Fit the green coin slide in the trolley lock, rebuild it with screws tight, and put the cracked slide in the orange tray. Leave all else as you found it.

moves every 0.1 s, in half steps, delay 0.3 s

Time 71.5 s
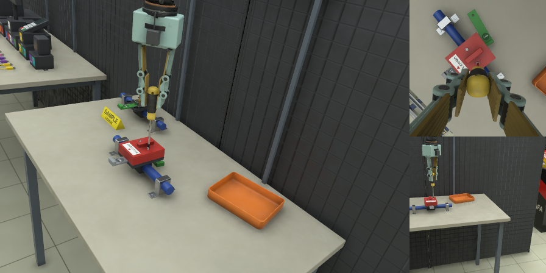C528 R476596476500600500600500497032e361490457

R502504500500416500500
R502504502500418500500
R502504502498418500500
R502504502500420500500
R500504500500444500500
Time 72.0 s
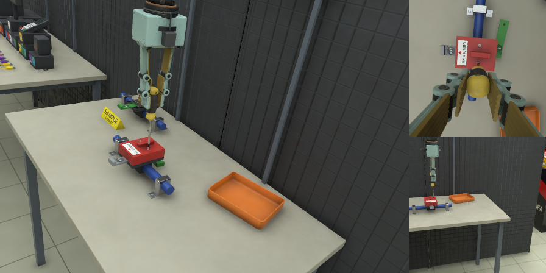C528 R476596476500600500574500567032e362490457

R500504500500476500500
R500504500
hold
R502504500500500500500
R500500500
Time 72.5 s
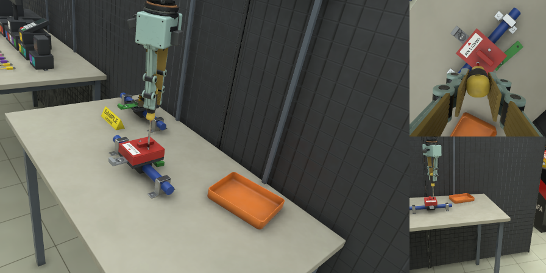C528 R476596476500600500528500596032e362490457

R500494500
R500484500500514500500
R502474500500532500500
R500474500500554500500
R496480502500570502500
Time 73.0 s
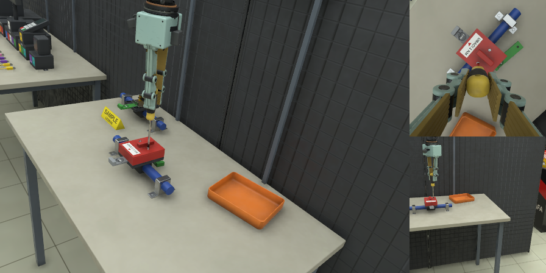C528 R476595476500600500527500596032e361490457

R494488506500580502500
R494494508500584500500
R491498510500584500500
R491500510500584500500
R491500510500584500500
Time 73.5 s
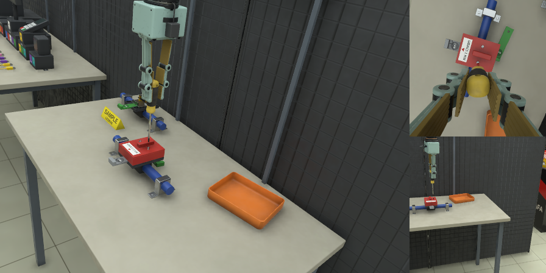C528 R476590476500600500571500571032e361489457

R491500510500582500500
R489498509500580500500
R491498510500580502500
R491498510500582502500
R491500512500582500500
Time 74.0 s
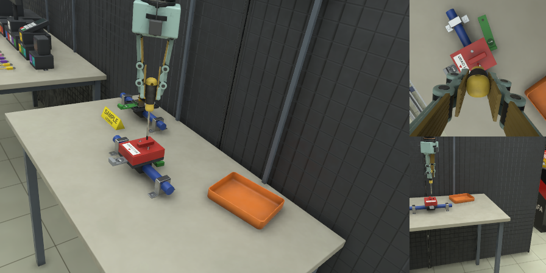C528 R474590479500600500600500502032e359486459

R489500511500580500500
R491498512500580500500
R493500510500580500500
R491502510500580500500
R491500510502580500500
